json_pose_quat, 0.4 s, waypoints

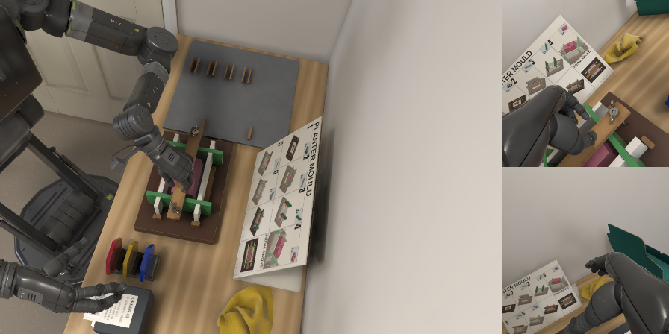R 534 -196 384, 30 82 -48, 94 -33 3, 96, tips 15 -12 123, 21 106 124, 4 106 125, -13 107 122, -28 104 102. L 498 96 163, 7 -2 -100, -100 -4 -7, 11, tips 15 -28 124, 15 -65 125, 6 -43 75, -10 -40 66, -21 -39 60. Base. Camera 807 -282 1151, -15 47 -87, 88 46 10
{"right": {"position": [0.534, -0.196, 0.384], "rotation": [0.284, -0.697, -0.505, -0.423], "gripper": 0.096, "thumb": [0.015, -0.012, 0.123], "index": [0.021, 0.106, 0.124], "middle": [0.004, 0.106, 0.125], "ring": [-0.013, 0.107, 0.122], "little": [-0.028, 0.104, 0.102]}, "left": {"position": [0.498, 0.096, 0.163], "rotation": [0.017, -0.719, 0.694, -0.031], "gripper": 0.011, "thumb": [0.015, -0.028, 0.124], "index": [0.015, -0.065, 0.125], "middle": [0.006, -0.043, 0.075], "ring": [-0.010, -0.040, 0.066], "little": [-0.021, -0.039, 0.060]}, "base": [0.000, 0.000, 0.000]}

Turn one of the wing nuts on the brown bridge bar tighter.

{"right": {"position": [0.534, -0.197, 0.384], "rotation": [0.284, -0.697, -0.506, -0.423]}, "left": {"position": [0.514, 0.048, 0.155], "rotation": [0.000, -0.780, 0.626, 0.002], "index": [0.015, -0.064, 0.125], "middle": [0.006, -0.043, 0.074], "ring": [-0.010, -0.040, 0.065], "little": [-0.021, -0.039, 0.059]}}
